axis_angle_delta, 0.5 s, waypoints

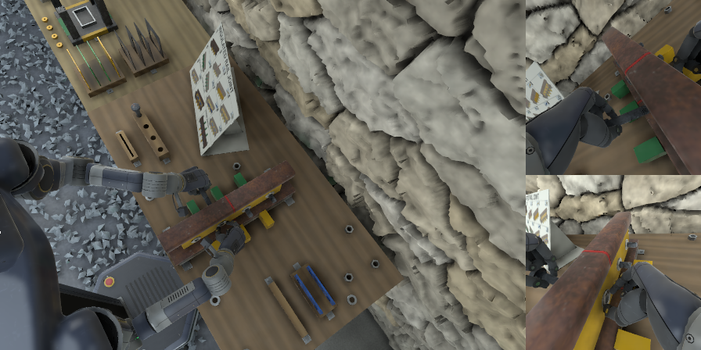R 456 -38 89, 0 71 -71, 100 1 0, 10, tips 15 29 124, 15 65 125, 6 43 74, -10 40 66, -21 39 60. L 452 104 120, 5 3 -100, -100 0 -5, 1, tips 15 -37 124, 16 -61 125, 7 -45 63, -10 -43 56, -22 -42 51. Base. Camera 321 -341 1286, 27 30 -91, 83 -55 7

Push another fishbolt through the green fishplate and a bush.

right position: 0.0 0.1 -0.1; gripper: 1.0; thumb: 0.1 0.0 0.1; index: 0.0 0.0 0.0; middle: 0.0 0.0 0.0; ring: 0.0 0.0 0.0; little: 0.0 0.0 0.0
left position: 0.1 -0.9 -1.5; rotation: -1.00 -0.06 0.00 6.7; gripper: 0.0; thumb: 0.5 -3.8 -2.2; index: 0.8 4.0 -2.4; middle: 0.0 0.0 0.0; ring: 0.0 0.0 0.0; little: 0.1 0.0 0.0
base: 0.0 0.0 0.0
